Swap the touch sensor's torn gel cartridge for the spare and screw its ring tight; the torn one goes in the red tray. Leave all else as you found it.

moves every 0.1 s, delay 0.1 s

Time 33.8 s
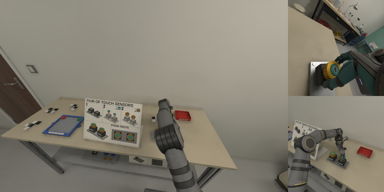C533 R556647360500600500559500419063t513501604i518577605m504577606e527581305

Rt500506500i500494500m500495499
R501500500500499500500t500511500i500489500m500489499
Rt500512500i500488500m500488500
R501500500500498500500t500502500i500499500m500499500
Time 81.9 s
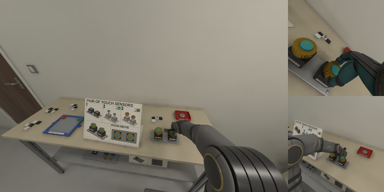C533 R555648360498600500529500596047t512510604i518569605m503570605e545555271

R502500500499548498500
R502500500500559498500
R502499500500565498500
R501500500499568498500
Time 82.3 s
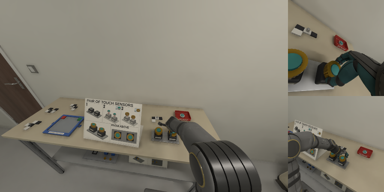C533 R555648360498600501576501565047t514510605i518570605m503570605e537558277

R501500500499569498500t499519497i499485498
R501500500499569499500
R501500499499568500500
R501500499499568501500
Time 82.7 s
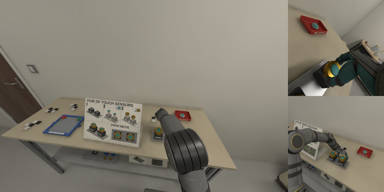C533 R556648360500600501599500487047t514509605i518569605m503569605e527568292

R500500499499568501500
R500500499499554500500
R500500499499532500500
hold
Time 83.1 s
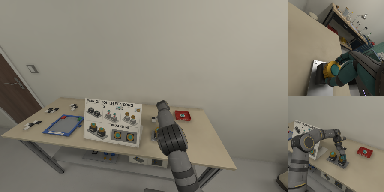C533 R555648360500600500565500424047t513509605i518569605m503569605e528579304

hold
hold
R500500499500498500500t499514498i500490499m501495499
R500500499500497500500t500504500i500497500m500498500
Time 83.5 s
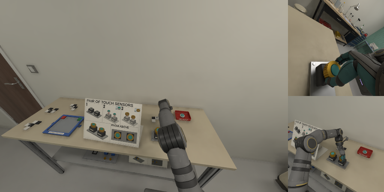C533 R555648360500600500560500420047t513509604i518569605m503569605e529580304

R500500499500492500500t500499500i500501500m500501500
R500500500500484500500t500499500i500502500m500502500
R500500500500467500500t499499500i500502500m500502500
R500499500500451500500t499498500i500502500m500503500
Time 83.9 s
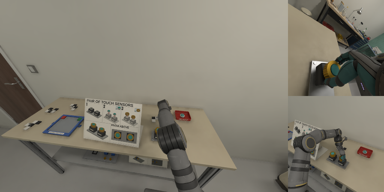C533 R555648360500600500573500431052t514507604i518571605m503571605e527577302

R500499500500440500500t499494500i500506500m500506500
R500499500500435500500i500506500m500506500
R500499500500434500500
R501499500501434500500t500499500i500501500
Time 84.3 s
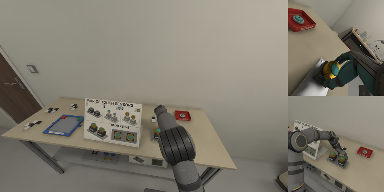C533 R555648360500600500600500498063t513501605i518577605m503577605e528565288

R500499500501434500500
R500500499500435500500
R500500499500436500500
R500500499500439500500
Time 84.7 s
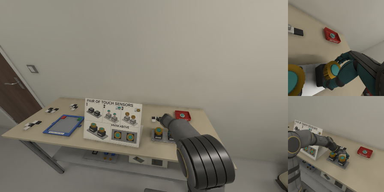C533 R555648360500600499573501569063t513501605i518577605m503577605e538557275

R500500500501449500500
R501499500501460500500
R502499501501468500500
R502499501500472500500
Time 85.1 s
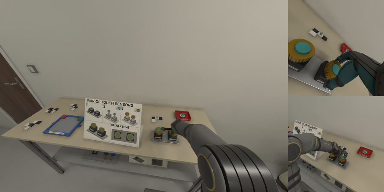C533 R555648360500600500527500596063t513501605i518577605m503577605e545555271

R502499501500473500500
R501499501500472500500e522501501
R501499501500470500500
R501499501501468501500
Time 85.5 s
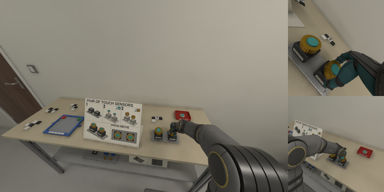C533 R555648360501600499495501600063t513501605i518577605m503577605e552555271

R500498501501467501500
R500499501501459501500
R500499501500448500500
R501499501500439500500
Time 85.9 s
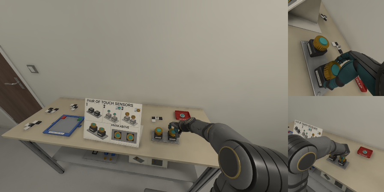C533 R555648360501600500450500587063t513501605i518577605m503577605e560557275

R501500500500435501500
R501500500500434500500
R502501499500434500500
R502501499500435499500
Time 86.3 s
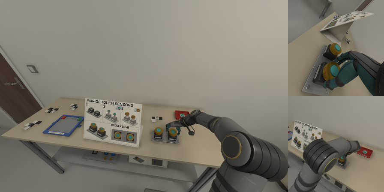C533 R555647360500600501403500526063t513501605i518577605m503577605e571566286

R502501499499435500500
R501501500499435499500
R501501500499436499500
R500501500499453499500
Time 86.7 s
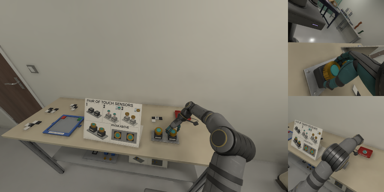C533 R555648360499600501413500451063t513501605i518577605m503577605e573579300

R500501500499474499500
hold
hold
hold
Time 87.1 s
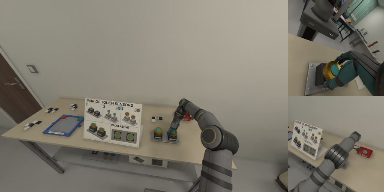C533 R555648360500600500426500432063t513501605i518577605m503577605e571583304

Rt500504500i500495500m500496500
Rt500510500i500490500m500490500
R501499500500501500500t500512500i500488500m500488500
R501499500500502500500t500507500i500497500m500493500
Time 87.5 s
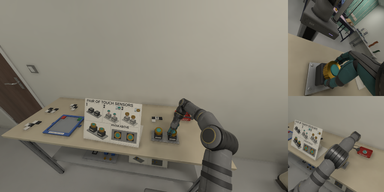C533 R555648360500600500426500433050t513507605i518569605m503569605e571583304

Rt500504500i500499500m500502500
R500500500500505500500t501512499i499494499m500500499
R500500500500515500500t501519498i499489499m500496499
R500499499500528500500t502518498
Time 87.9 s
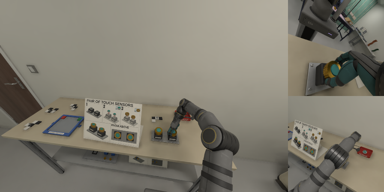C533 R555648360500600500422500438048t513509605i518569605m503570605e572582303

R500499499500545500500t502520497i499486498m500492499
R500499500501558500500
R500499500501566500500
R500499500500569501500m501494499
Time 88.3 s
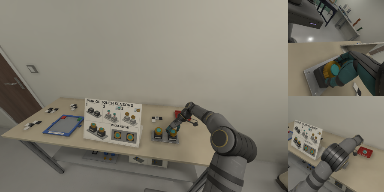C533 R555648360501600500400501494047t513509605i518569605m503568605e573572293

R500499500500569501500
R500499500500569501500
R500499500500569500500
R501499500500568500500
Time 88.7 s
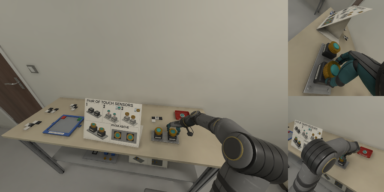C533 R555648360500600500428500569047t513508605i518568605m503568605e565560279

R501499499501558500500
R501500499501546500500
R501500499500538500500
R500500500500534500500
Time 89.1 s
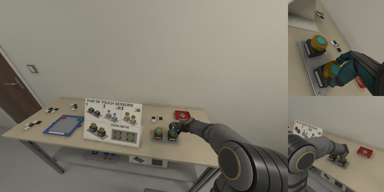C533 R555648360500600500481500598047t513509604i518569605m503569605e555556272

R500499500500531500500
R499499500500528500500
R499499500500526500500e479499500
R500499500500526500500
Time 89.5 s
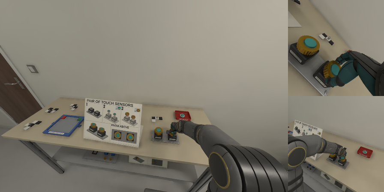C533 R555648360499600500516500599047t513509604i518569605m503569605e548555271

R500499500500526499500
R501500500500534499500
R501499500500546499500
R501499500500557499500
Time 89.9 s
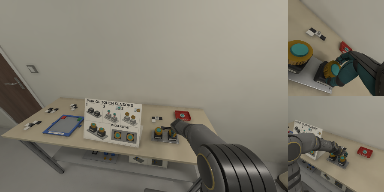C533 R555648360498600500553501585047t513510604i518570605m503569605e542556273

R501499500500565498500
R501499500500568499500
R500499500499569499500
R500499500499569500500
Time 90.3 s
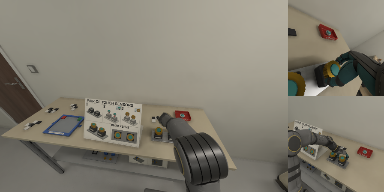C533 R556648360499600501597500522047t513509604i518569605m503569605e532562283

R500500500499569500500
R500500500500568500500
R501500500500568500500
R501499500499558500500
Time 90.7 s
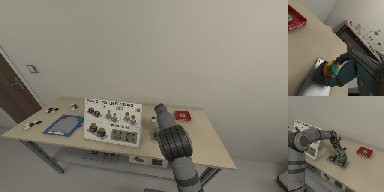C533 R555648360500600501583500444047t513509604i518569605m503569605e527574299

R501499500499536501500
hold
R500499499500504500500
hold
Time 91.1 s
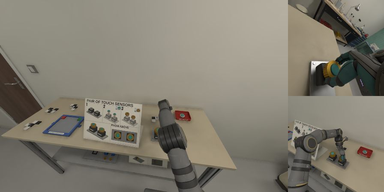C533 R555648360500600500561500421047t513509604i518569605m503569605e529580304

R501499500500500500500
R501499500t500511499i500492499m500496499
R501499500500499500500t500501500i500499500m500499500
R501499500500496500500t500499500i500501500m500501500
R500499500500490500500t500499500i500502500m500502500
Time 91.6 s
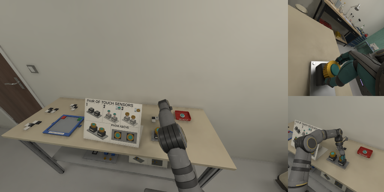C533 R555648360500600500561500421050t514507605i518570605m503569605e529580304

R501500500500478500500t500498500i500502500m500502500
R501500500500461500500t500498500i500502500m500503500
R501500500500446500500t499494500i500506500m500507500
R500499500500438500500i500505500m500506500
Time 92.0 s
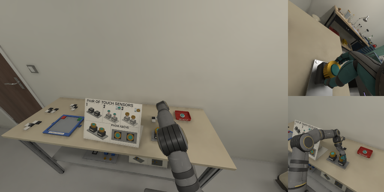C533 R555648360500600500587500450056t514505605i518574605m503573605e527573298

R500499500500435500500
R500499500500435500500t500499500
R500499500501434500500
R500500499501434500500
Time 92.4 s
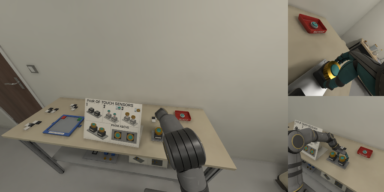C533 R556648360500600500597500525063t513501605i518577605m503577605e531562283

R500500499501435500500
R500500499500438500500
R500500500500443500500
R500499500500454500500
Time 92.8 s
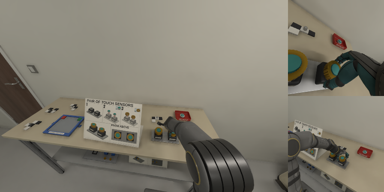C533 R555649360500600499553501585063t513501605i518577605m503577605e541556273

R502499501501465500500
R502499501501472500500
R502499501501475500500
R502499500500475500500
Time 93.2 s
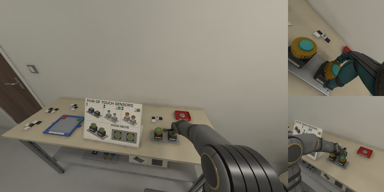C533 R555648360500600500517500599063t513501605i518577605m503577605e547555271

R502500500500473500500e522501501
R501500500500470500500
R501499501500469501500
R500498502501467501500
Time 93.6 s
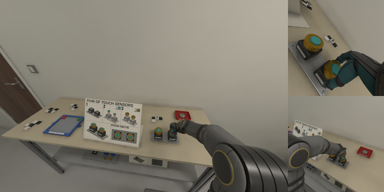C533 R555649360501600500484500599063t513501605i518577605m503577605e554556272

R500499501500458501500
R500499501500447500500
R501499501500438500500
R501500500500435500500
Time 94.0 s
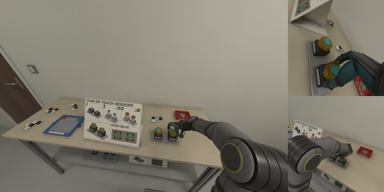C533 R555648360500600500433500574063t513501605i518577605m503577605e564559278

R502501499500434500500
R501501499500434500500
R502501500500435500500
R502501500499435500500
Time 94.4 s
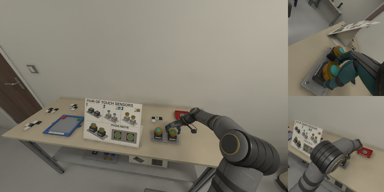C533 R555648360500600501400500505063t513501605i518577605m503577605e573570290

R501501500499435499500
R501501499499437499500
R501501500499455499500
R500501500499476499500
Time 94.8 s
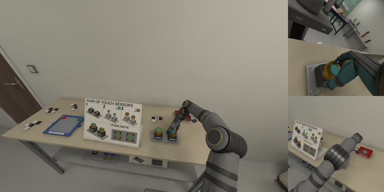C533 R555648360499600500422499438063t513501605i518577605m503577605e572582303

R500500500500492499500
hold
hold
Rt500502500i500497500m500498500
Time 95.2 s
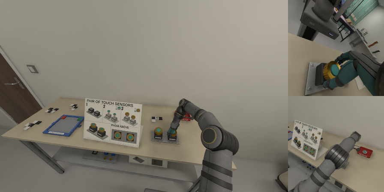C533 R555648360500600500426500432063t513501605i518577605m503577605e572583304

Rt500508500i500491500m500492500
R500500500500501500500t500512500i500487500m500488500
R500500500500502500500t500511500i500493500m500489500
R500500500500503500500t500499500i500500501m500495500
R501500500500505500500t500506500i500496500m500499500
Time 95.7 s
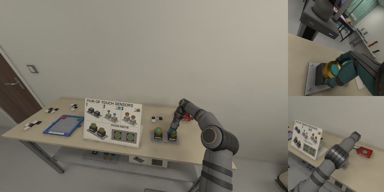C533 R555648360500600500425500433049t513507605i518569605m503568606e572583304

R501500500500515500500t501519498i499487499m500495499
R501500500500528500500t502531494i499480496m500491498
R500500500500545500500t503532493i499479496m501490497
R500499500500557500500t503532492i499478495m501488497
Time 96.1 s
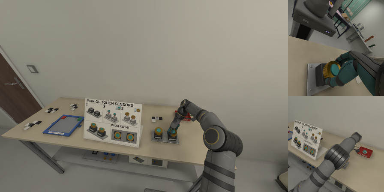C533 R555648360500600500413500451047t512509605i518568605m503568606e574578299

R500499500500565500500i499478495
R500499500500567501500
R500499500500568501500t504533492
R501499500500568501500
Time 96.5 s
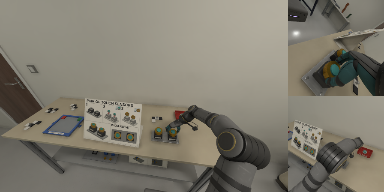C533 R555648360500600500403500523046t512509605i518568605m504567605e571566286

R501499500500569500500
R501500499500567500500t504531493i499480496m500490498
R501499499501557500500
R501500499501546500500t504529493i499481496
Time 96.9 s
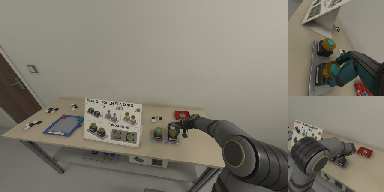C533 R555649360500600500450500587046t512509605i518568605m503567605e560557274

R500500499500538500500t503529494
R500500499500534500500t503528494
R499500499500531500500t502527494
R499500499500528500500
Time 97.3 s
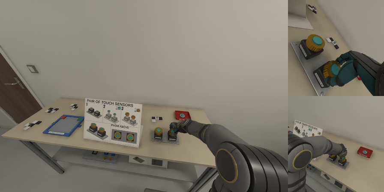C533 R555649360500600500494500600046t514510605i517569605m503568605e552555271

R499500500500526500500
R499500500500526500500
R500500500500527500500t502528494i500479496
R500500500500534499500
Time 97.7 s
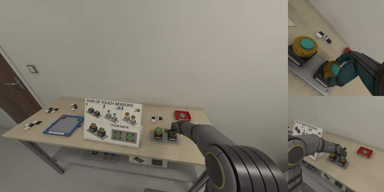C533 R555649360499600500526500596046t513510604i517569605m503568605e546555271

R500499500500544499500
R500499500500554499500e474508518
R501499500500561499500
R500499500499566499500
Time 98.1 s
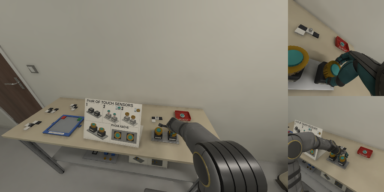C533 R555649360498600500571501570046t512510604i518569605m503568605e539557276

R500500500499568499500
R500500500499568499500
R500500500499568499500
R500500500499564500500
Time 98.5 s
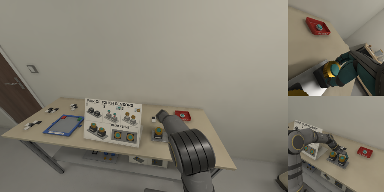C533 R556649360500600501600501497046t513509605i518568605m503568605e530566290

R500500500499555500500
R500500500499544500500
R500500499499534500500t506528494
R500500499500524500500
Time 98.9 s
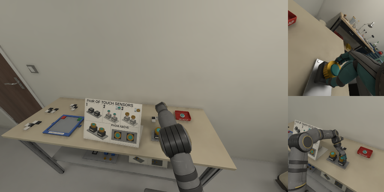C533 R555649360500600500578500438046t509510604i519568605m504568606e529576301

hold
Rt509528494i498481496
R499499499500502501500t512528494
hold
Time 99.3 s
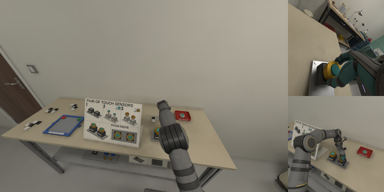C533 R555649360500600500568500427046t508509604i520567605m504568606e529578303

hold
R500499499500498500500t507516499i498490499m500494499
R500499499500494500500t500501500i500499500m500499500
R500499499500490500500t500499500i500501500m500501500
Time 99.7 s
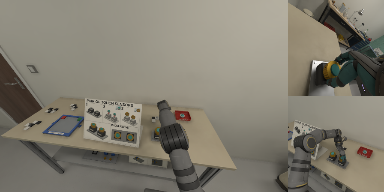C533 R555649360500600500569500428047t509509604i521568605m504569606e529577302

R500498500500489500500t499499500i500502500m500502500
R500497500500489500500t499499500i500502500m500502500
R500494500500489500500t499498500i500502500m500503500
R501491500500487500500t501493500i499507500m500507500
